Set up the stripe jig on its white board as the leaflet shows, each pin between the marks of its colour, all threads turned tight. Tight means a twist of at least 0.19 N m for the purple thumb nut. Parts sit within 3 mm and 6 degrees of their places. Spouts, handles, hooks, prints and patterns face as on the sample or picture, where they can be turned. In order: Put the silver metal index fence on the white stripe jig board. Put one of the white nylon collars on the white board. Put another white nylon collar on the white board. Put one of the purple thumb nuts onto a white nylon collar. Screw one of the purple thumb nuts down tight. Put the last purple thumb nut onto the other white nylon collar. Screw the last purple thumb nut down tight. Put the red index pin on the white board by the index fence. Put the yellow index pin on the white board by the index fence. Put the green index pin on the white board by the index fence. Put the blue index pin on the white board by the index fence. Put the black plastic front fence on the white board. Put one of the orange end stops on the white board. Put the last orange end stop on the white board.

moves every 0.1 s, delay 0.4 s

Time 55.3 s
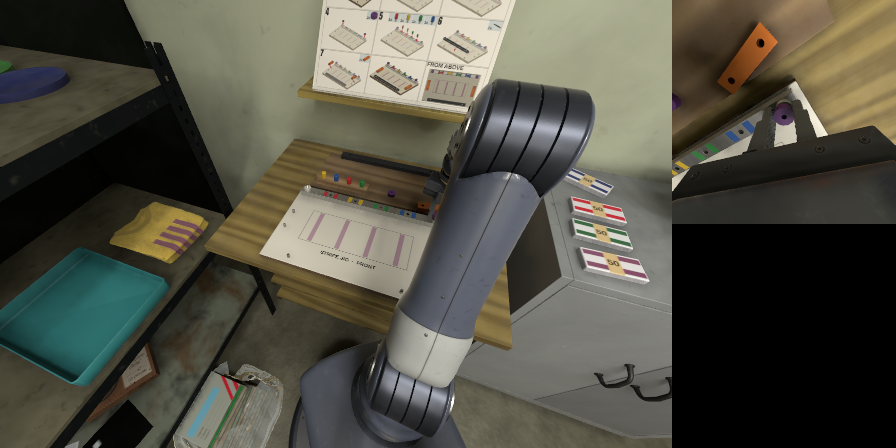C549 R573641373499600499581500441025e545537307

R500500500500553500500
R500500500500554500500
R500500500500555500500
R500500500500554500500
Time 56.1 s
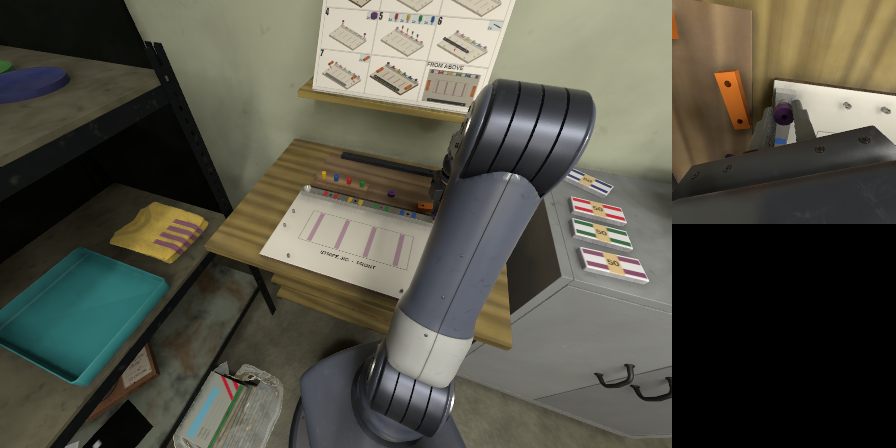C549 R573641373499600500497500400024e545537307

R500500500500554500500
R500500500500555500500
R500500501499555500500
R500500501499554500500
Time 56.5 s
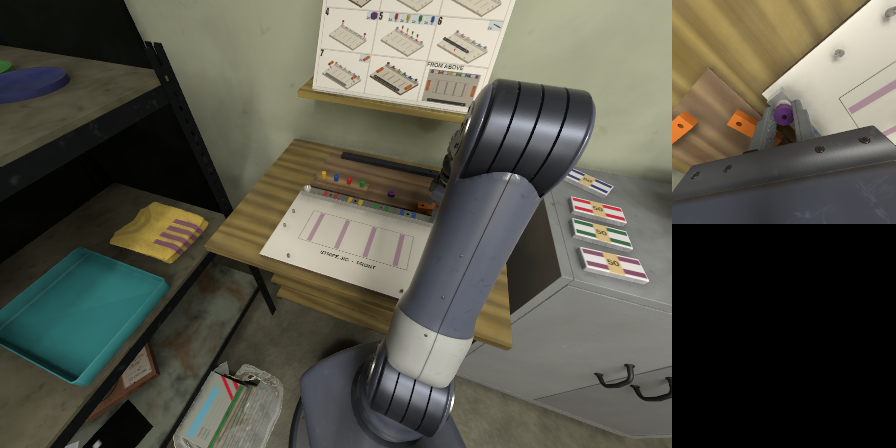C549 R573641373500600500418499443024e545537307

R500500501500555500500
R500500501500555500500
R500500501500555500500
R500500500500555500500
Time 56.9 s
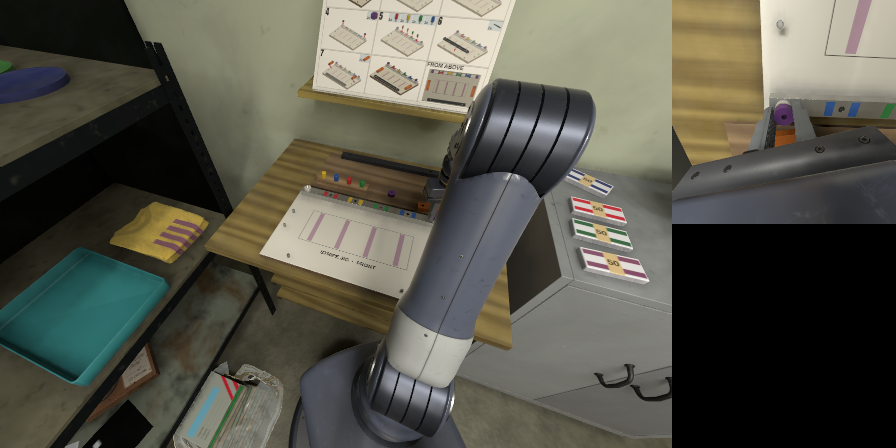C549 R573641372500600499403500522024e545537307

R501500500500555499500
R501500500500555499500
R501500500500555500500
R500500500500555500500
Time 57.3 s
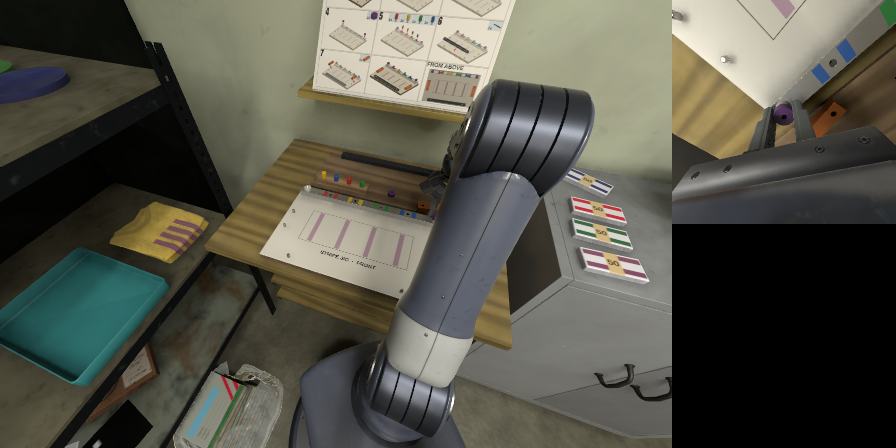C549 R573641373499600499442500581024e545537307

R500500500499554500500
R500500500499554500500
R500500500499555500500
R500500500500554500500
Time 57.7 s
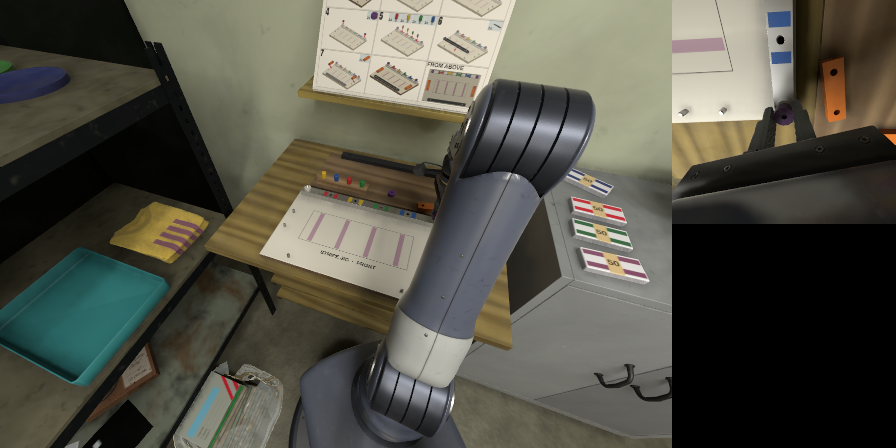C549 R573641373499600500521501598024e545537307

R500500500500554500500
R500500500499551500500
R500500500499532500500
R500500500500511500500
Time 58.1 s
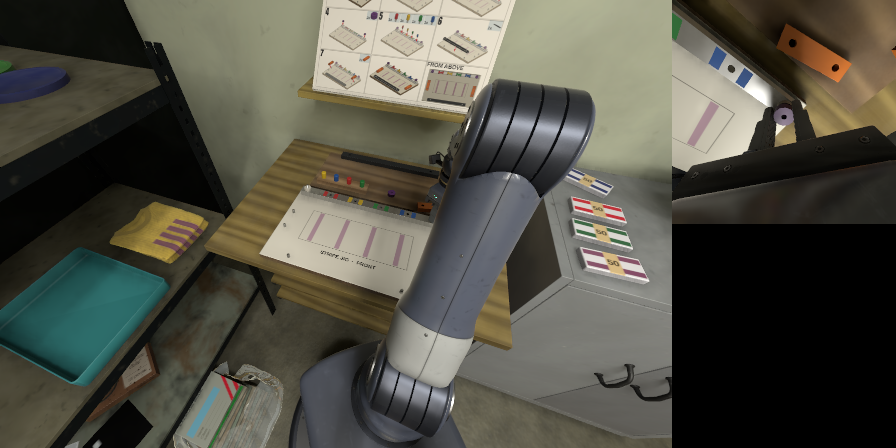C549 R573641373499600500587501550024e545537307

hold
hold
R500500500500500500510
R500500499500500500508
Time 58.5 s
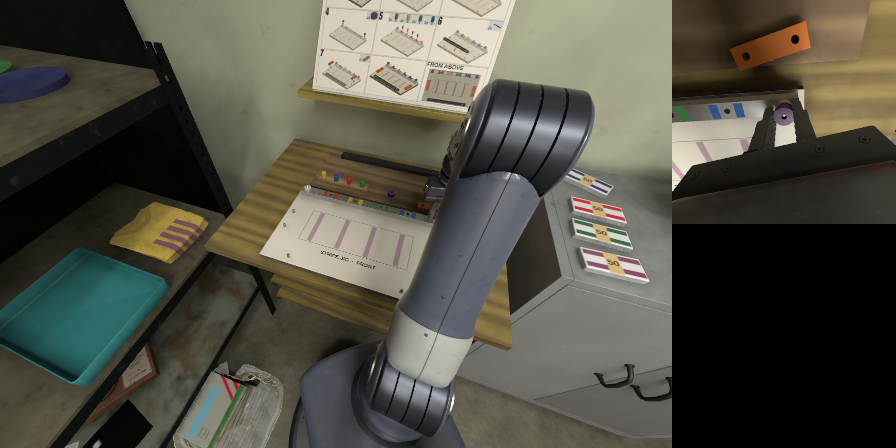C549 R573641373499600499599501484024e545537307

hold
hold
R500499500500496500500
R500499500500477500500
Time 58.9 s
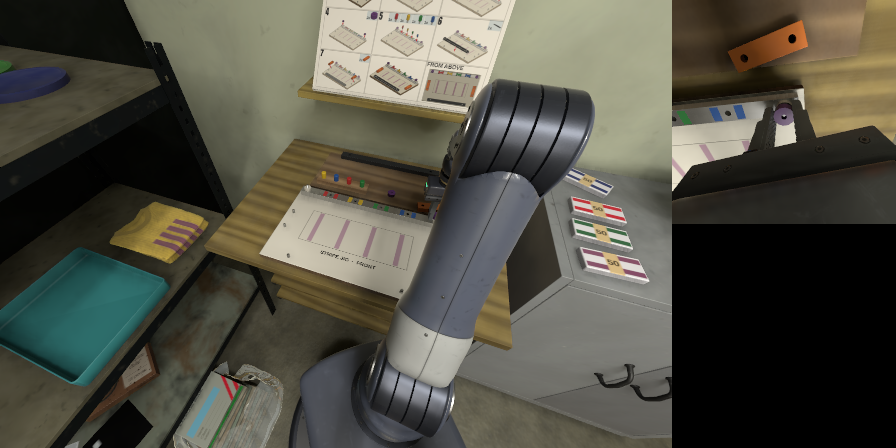C549 R573641373499600499598501482026e545537307

R500500500501456500500
R500500499501447500500
R500499499500446500500
R500499499500445500500
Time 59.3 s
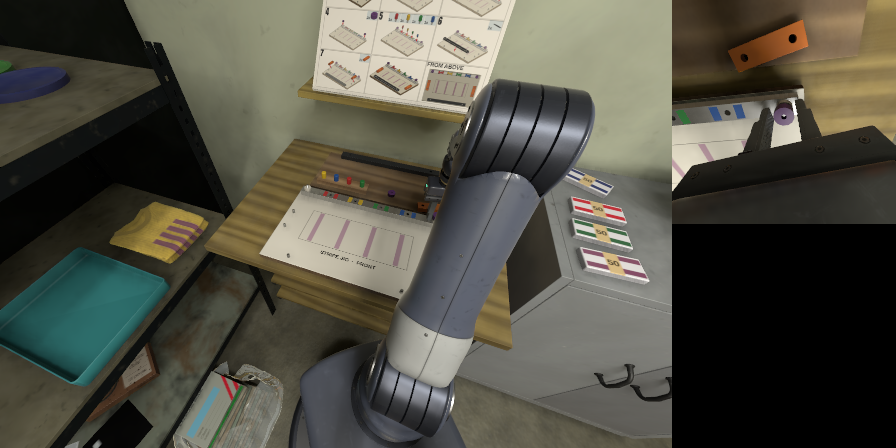C549 R573641373499600499599501489032e545537307

R500500500500444500500
R500500500500445500500
R500500500500445500500
R500499499501446500500
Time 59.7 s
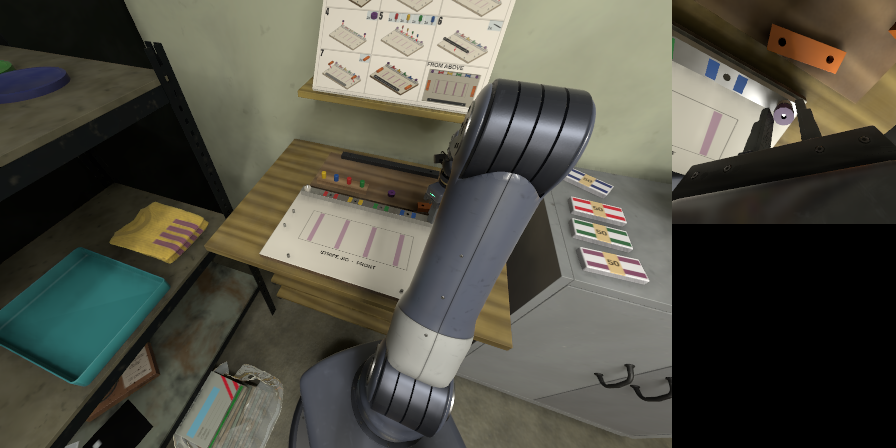C549 R573641373499600500584501554032e545537307

R500499499501445500500
R500500499500446500500
R500500500500445500500
R500500500500445500500
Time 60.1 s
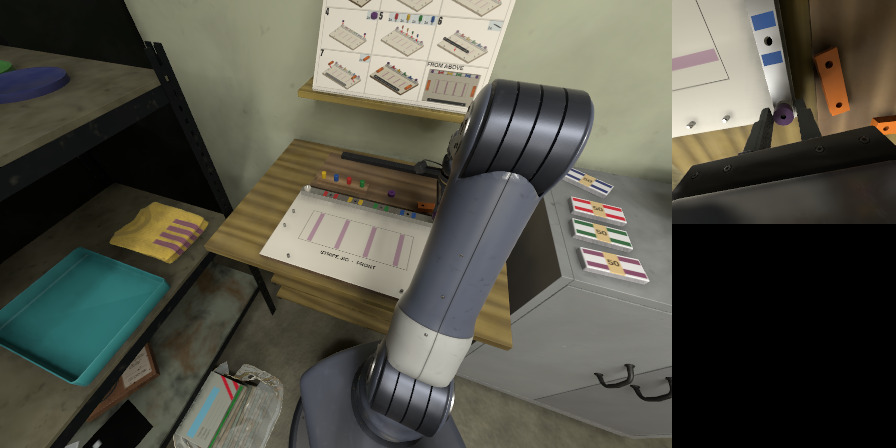C549 R573641373500600499516501599032e545537307

R500499499500446500500
R500499499500445500500
R500500500500445500500
R500500500500446500500
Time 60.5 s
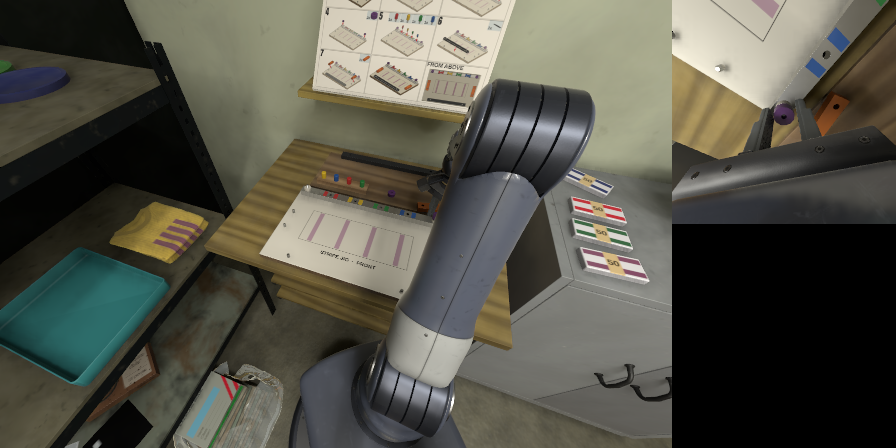C549 R573641373500600500437500578032e545537307

R500500499500445500500
R500499499500445500500
R500499500501446500500
R500500500501446500500
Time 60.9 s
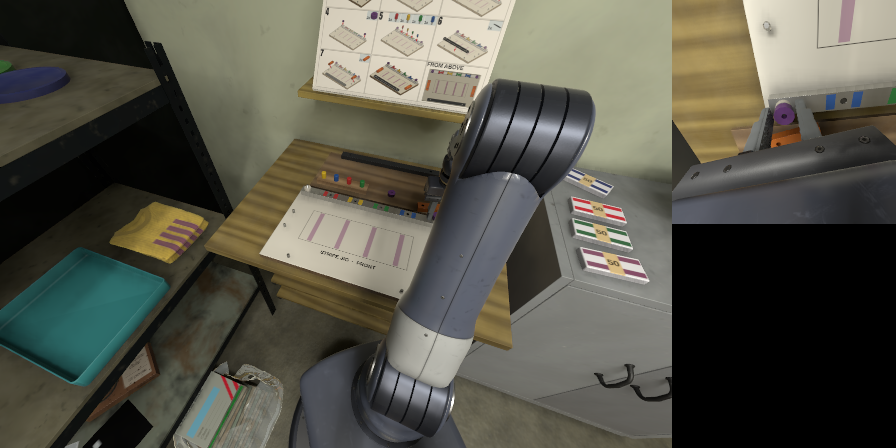C549 R573641373499600499400499496032e545537307

R500500499500445500500
R500500499500445500500
R500499500500446500500
R500499500500445500500
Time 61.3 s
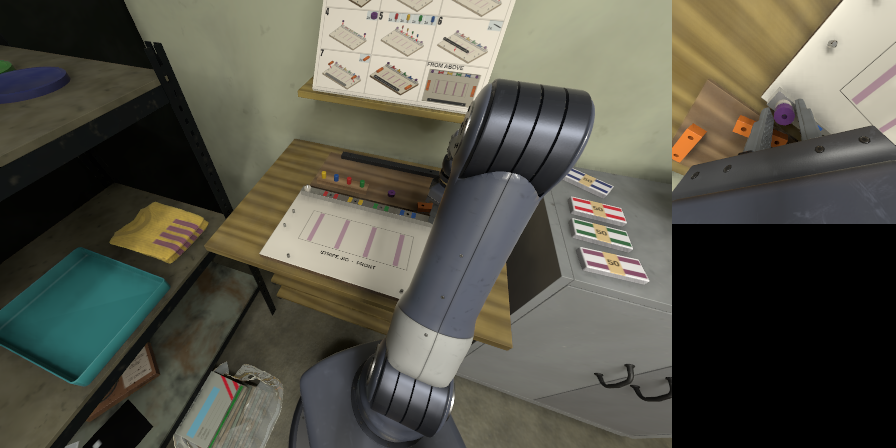C549 R573641373499600500435500424032e545537307

R500500500501445500500
R500500499501446500500
R500499499500449500500
R500499500500468500500
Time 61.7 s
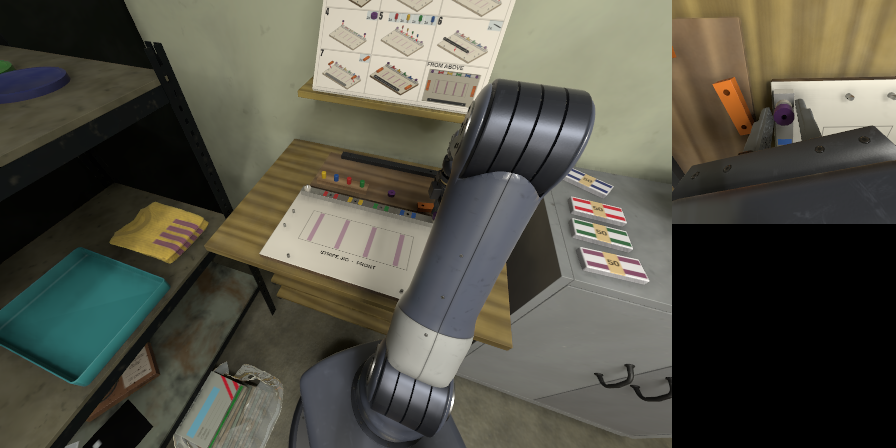C549 R573641373499600499513499401032e545537307

R500500500
hold
R500500499500500500468
hold
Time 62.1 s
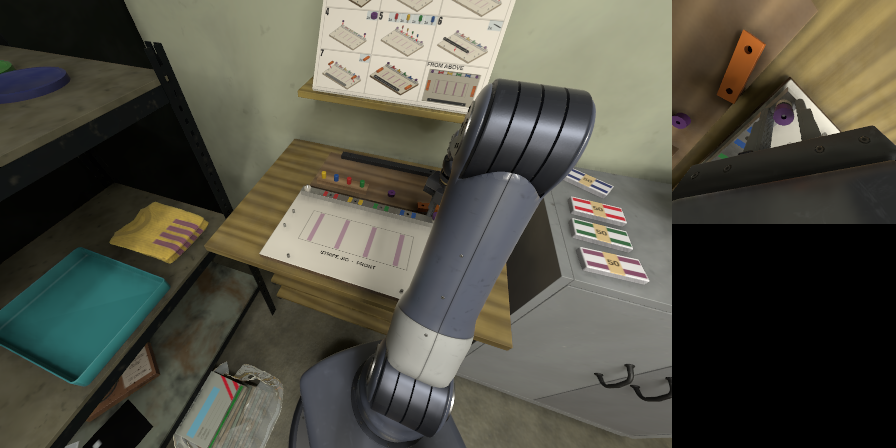C549 R573641373500600499574500433032e545537307

hold
hold
R500499499500504500500
R500499499500523500500
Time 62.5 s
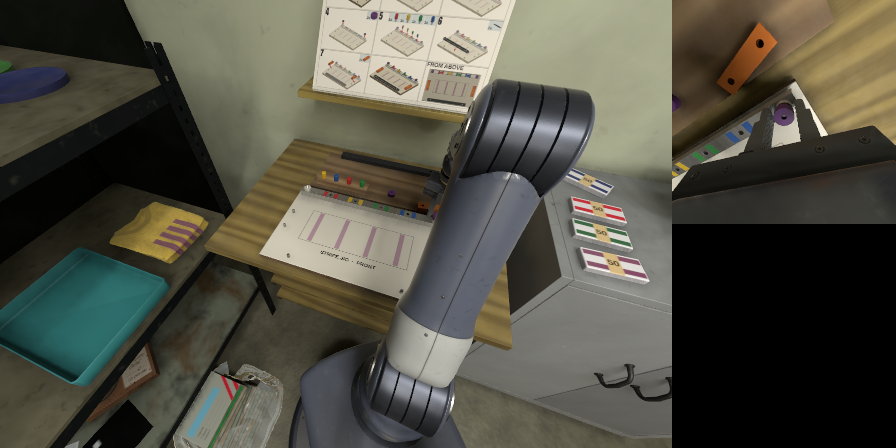C549 R573641373499600500580500441026e545537307

R500499499500544500500
R500499500500553500500
R500499500500555500500
R500499500500554500500
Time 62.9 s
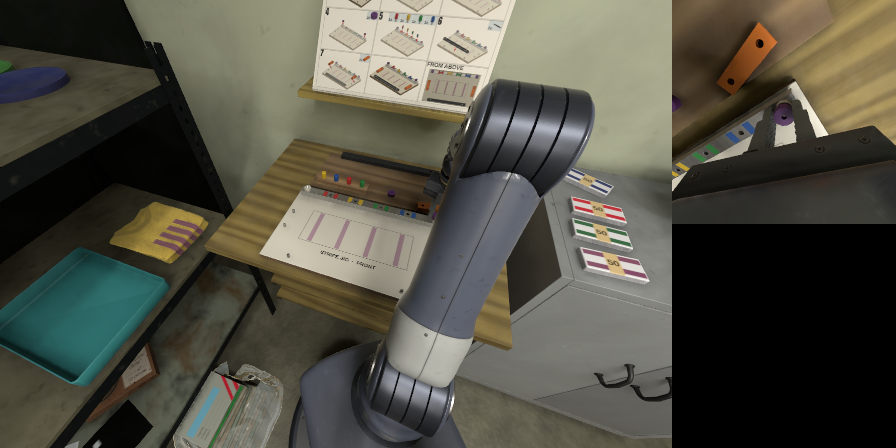C549 R573641373499600500579500439024e545537307

R500499500499554500500
R500499500499555500500
R500499500500555500500
R500499500500555500500
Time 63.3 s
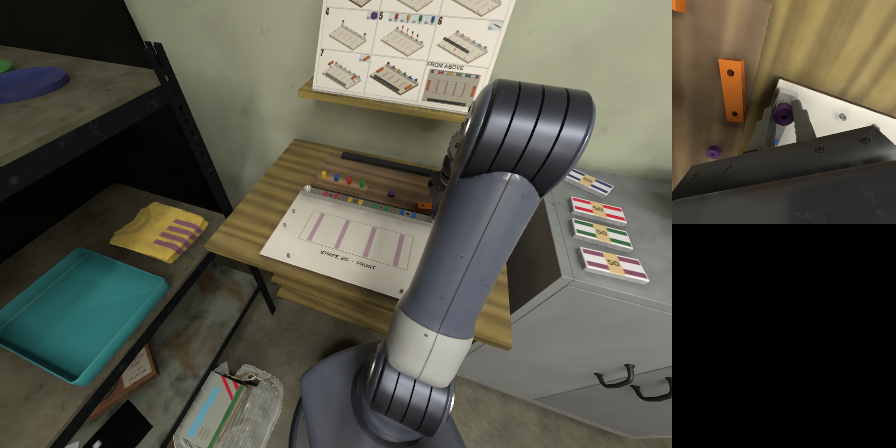C549 R573642373500600500517500401024e545537307

R500499500500555500500
R500499500500555500500
R500499500500554500500
R500499500499555500500
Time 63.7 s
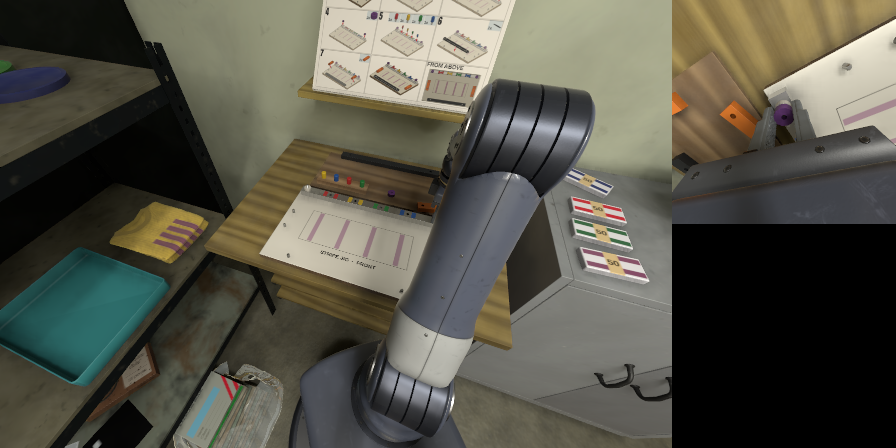C549 R573642373500600500439500421024e545537307

R500499500499556500500
R500499500500555500500
R500499500500555500500
R500499500500555500500
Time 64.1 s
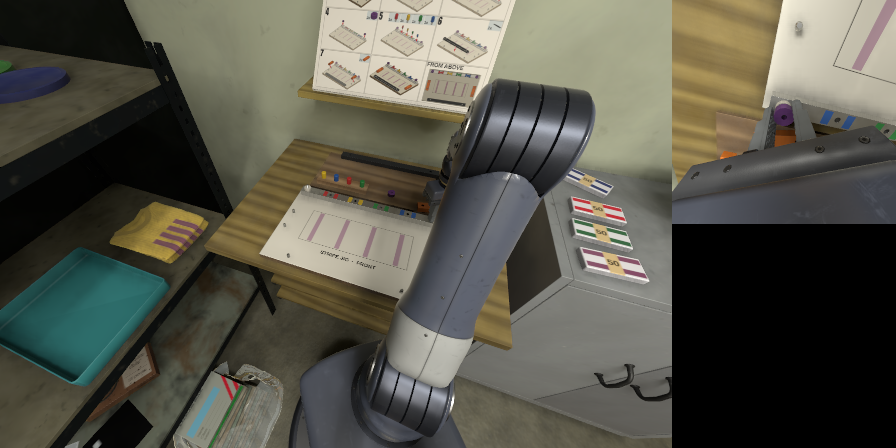C549 R573642372500600500400500501024e545537307

R500499500500554500500
R501499500500555500500
R501499500500555500500
R501499500500555500500
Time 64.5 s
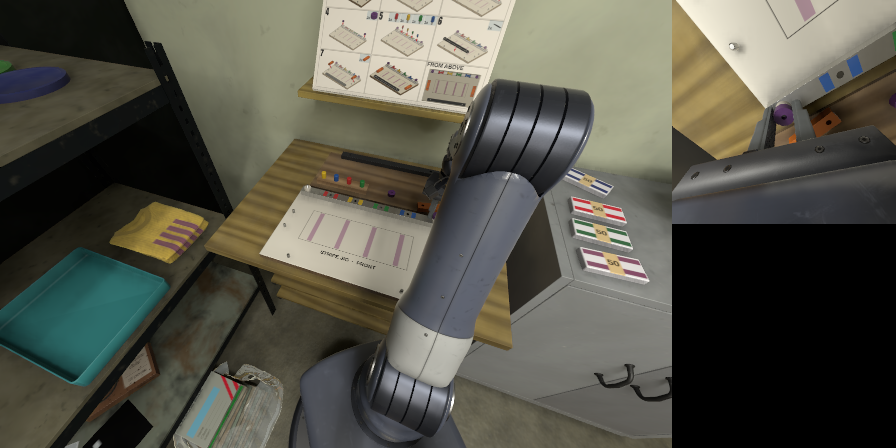C549 R573642372499600499427500568024e545537307

R501499500500554500500
R501499500499555500500
R500499500499555500500
R500499500499554500500
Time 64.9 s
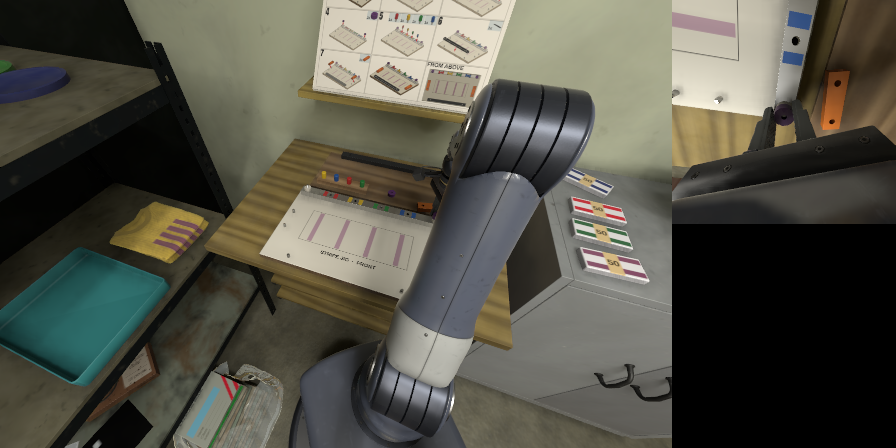C549 R573642373499600500501500600024e545537307

R500499499499555500500
R500499499499554500500
R500499499500551500500
R500499499500532500500
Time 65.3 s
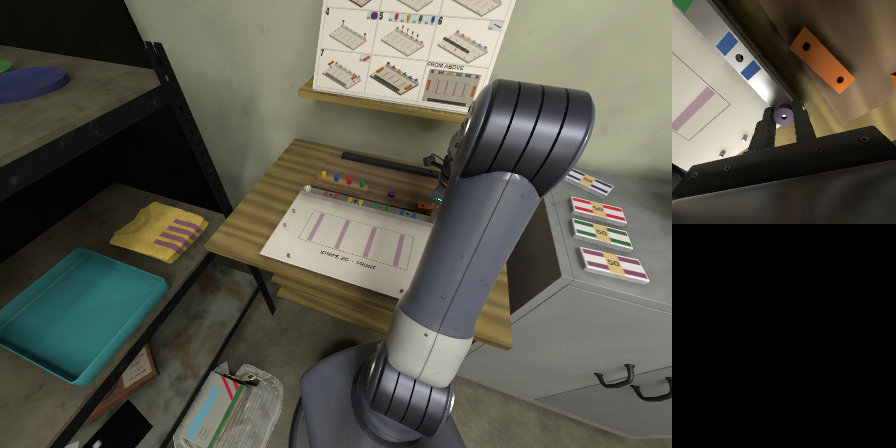C549 R573642373499600500574501567024e545537307

R500499499500512500500
hold
hold
hold
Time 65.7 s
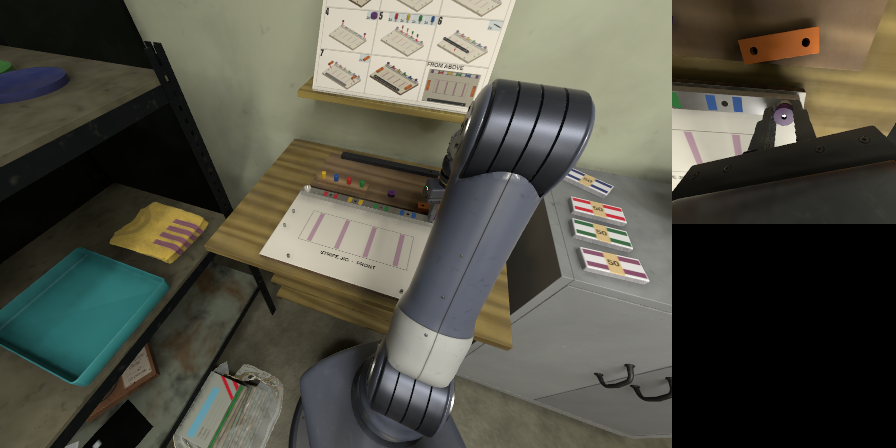C549 R573642373499600500599501487024e545537307

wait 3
R500499498
hold
hold
R500499498499500500510
R500499499499500500508
hold
hold
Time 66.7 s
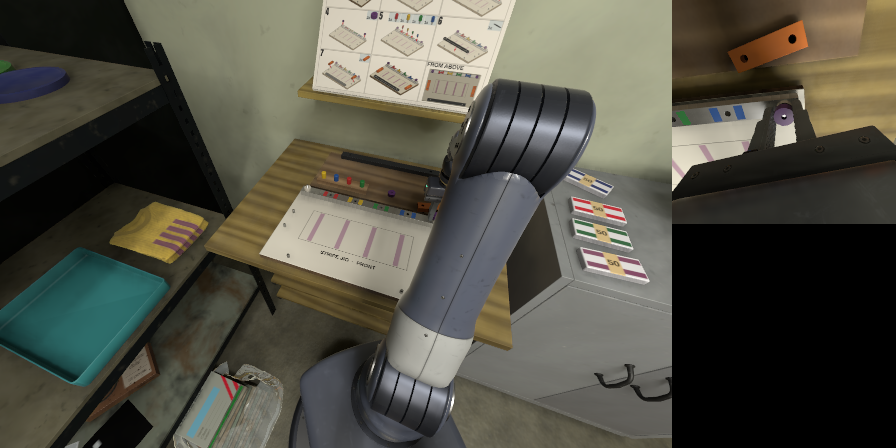C550 R573642373499600500598501482024e545537306

R500500499501487500500
R500500499501465500500
R500499500500451500500
R500499500500446500500
